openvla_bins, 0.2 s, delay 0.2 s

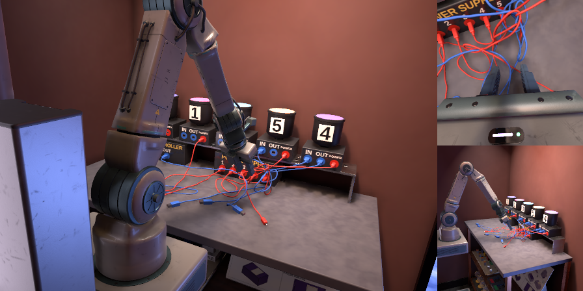R 89 80 1029, 29 69 66, 77 24 -59, 36. Base. Camera 502, 6 -95 -30

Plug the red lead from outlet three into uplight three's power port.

132 134 122 126 164 139 83 128 128 128
